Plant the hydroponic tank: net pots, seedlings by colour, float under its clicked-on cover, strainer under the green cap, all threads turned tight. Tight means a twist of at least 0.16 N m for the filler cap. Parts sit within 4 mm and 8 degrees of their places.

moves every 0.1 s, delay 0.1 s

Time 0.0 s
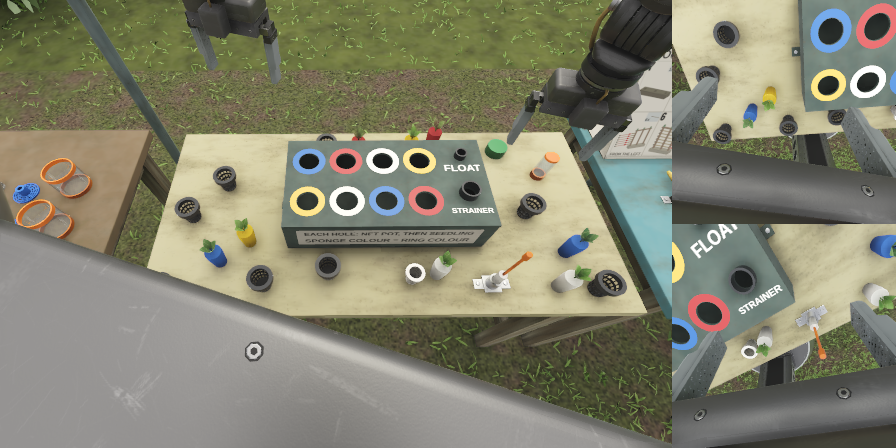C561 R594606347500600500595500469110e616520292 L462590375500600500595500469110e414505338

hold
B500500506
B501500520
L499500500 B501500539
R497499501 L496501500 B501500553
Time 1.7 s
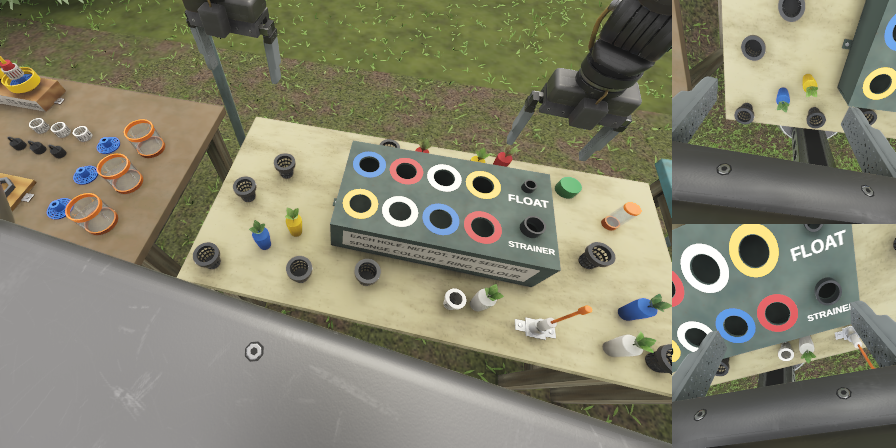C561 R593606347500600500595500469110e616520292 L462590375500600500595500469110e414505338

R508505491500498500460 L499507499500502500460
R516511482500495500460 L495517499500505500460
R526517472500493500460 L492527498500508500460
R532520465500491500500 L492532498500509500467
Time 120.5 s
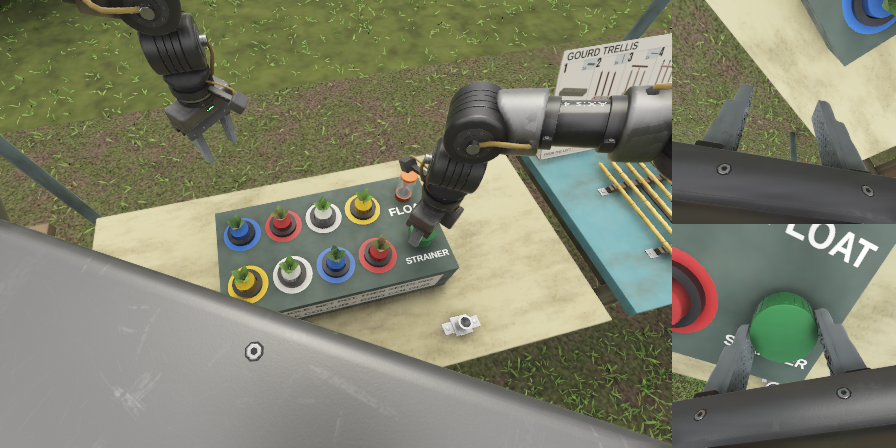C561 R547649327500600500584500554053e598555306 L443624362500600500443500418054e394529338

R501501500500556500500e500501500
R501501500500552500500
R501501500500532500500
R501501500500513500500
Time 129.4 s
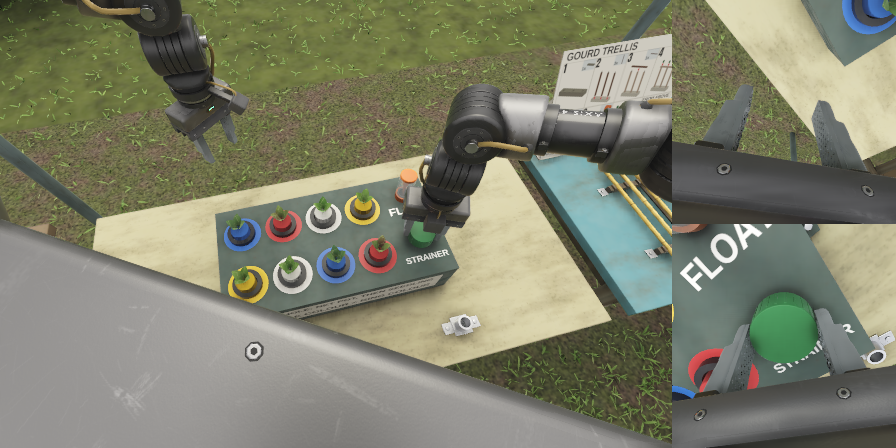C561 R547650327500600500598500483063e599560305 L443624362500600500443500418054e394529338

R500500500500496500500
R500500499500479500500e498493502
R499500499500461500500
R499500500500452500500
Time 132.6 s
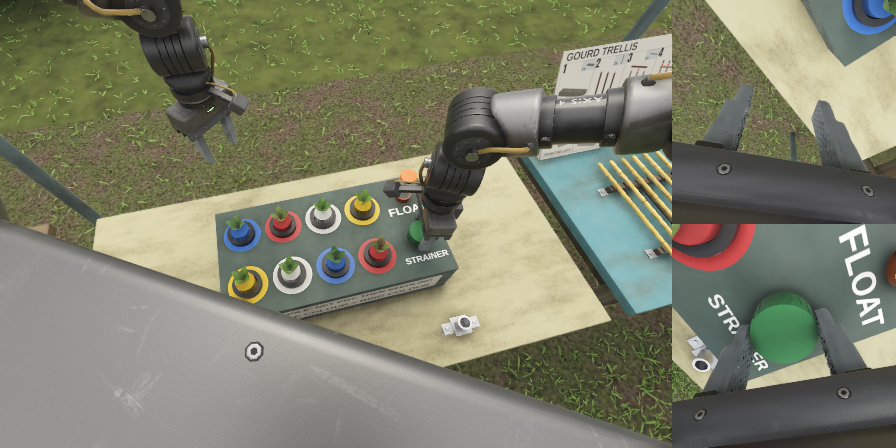C561 R547650327500600500515500599054e595550307 L443624362500600500443500418054e393529337

R500500500500556500500
R500500501500537500500
hold
hold
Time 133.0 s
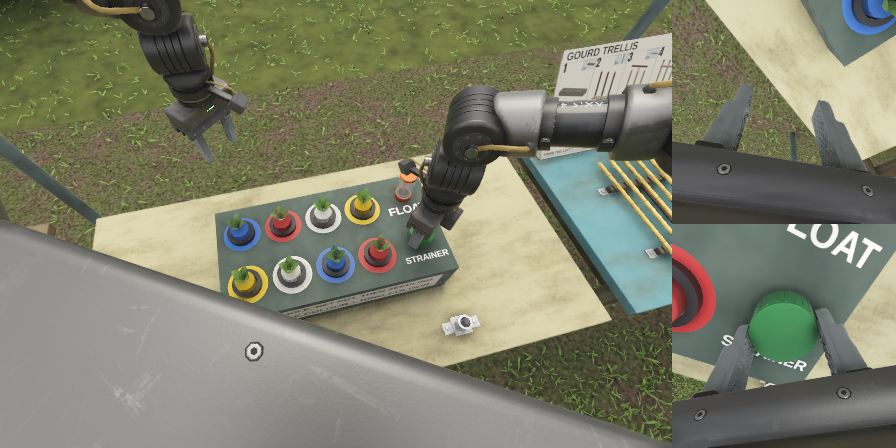C561 R547650327500600500567500574054e597554306 L443624362500600500443500418054e394529338

hold
R500500501500503500511
hold
hold
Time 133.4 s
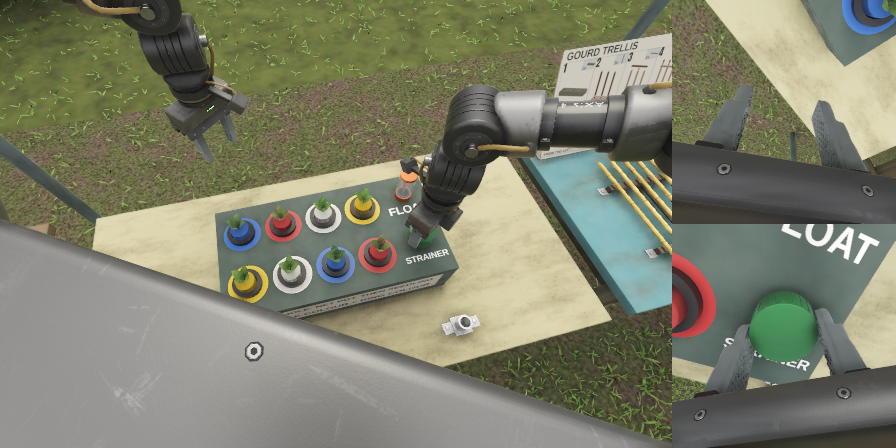C561 R547650327500600500568500573063e597554306 L443624362500600500443500418054e394529338

hold
R500493499
R500480499
R505467494
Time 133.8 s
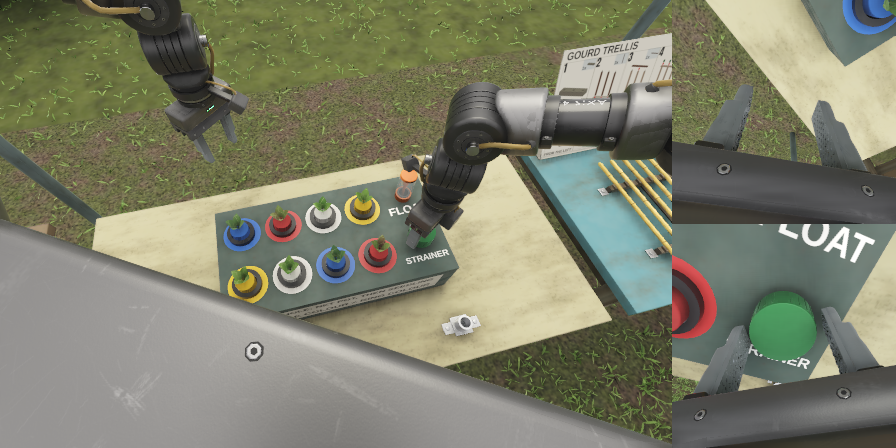C561 R547646327500600500570500572064e597551306 L443624362500600500443500418054e394529338

R514460484e517461493
R519459478e522455489
R519464478e522464487
R516472481e517476488
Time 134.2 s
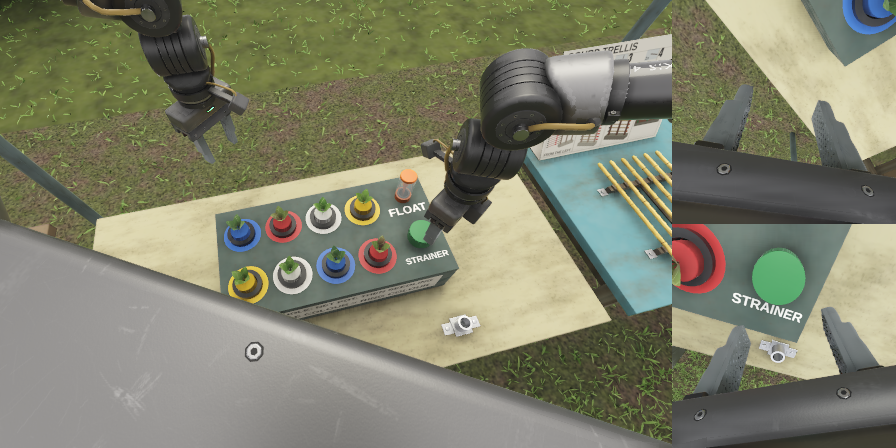C561 R554628319500600501570500572064e605536302 L443624362500600500443500418054e394529338

R511478488
R506487493
R502494497
hold
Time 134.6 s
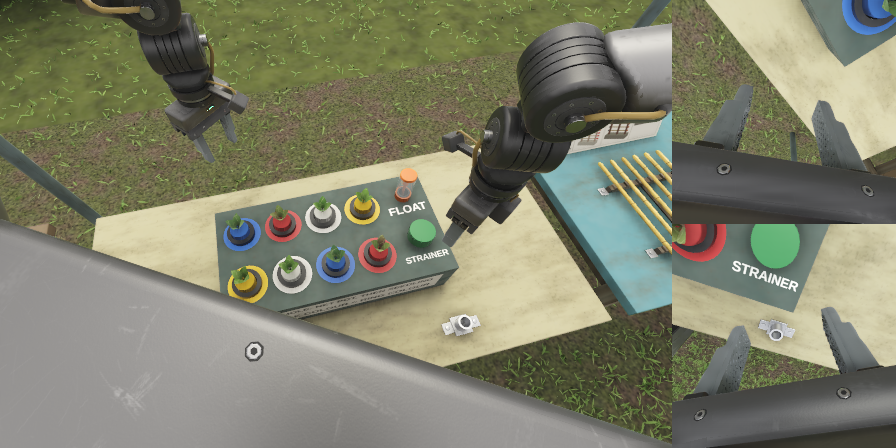C561 R556624316500600500570500572064e609530299 L443624362500600500443500418054e394529338

hold
hold
hold
hold
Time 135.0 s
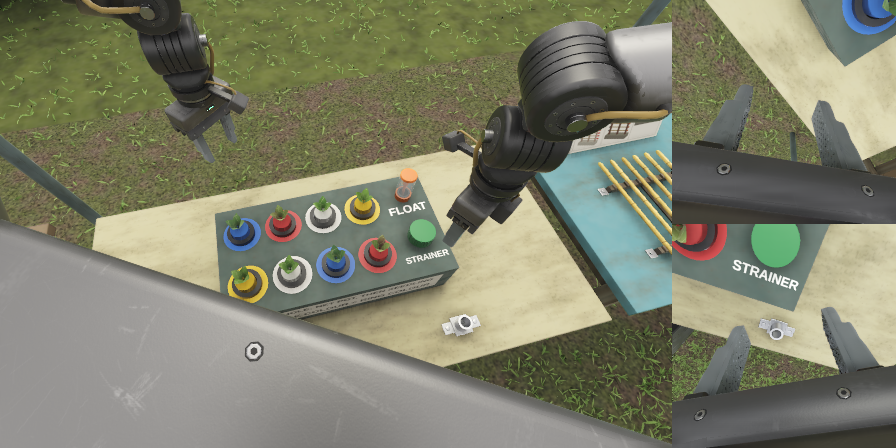C561 R556624316500600500570500572064e609530299 L443624362500600500443500418054e394529338

hold
hold
hold
hold
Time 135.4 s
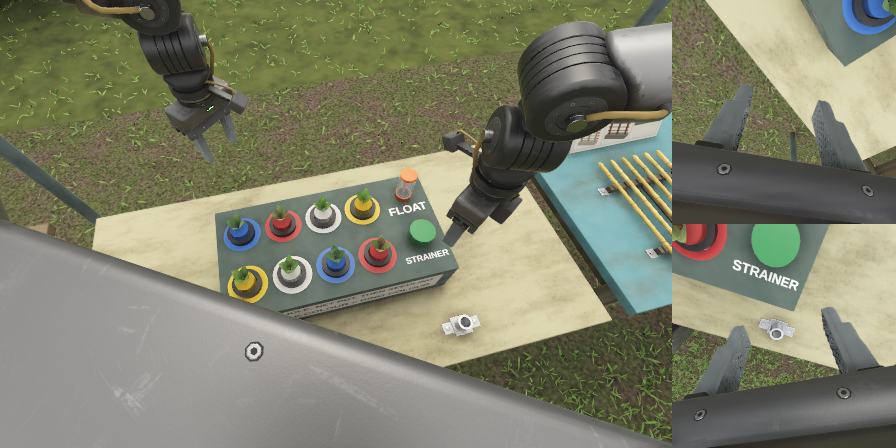C561 R556624316500600500570500572064e609530299 L443624362500600500443500418054e394529338

done
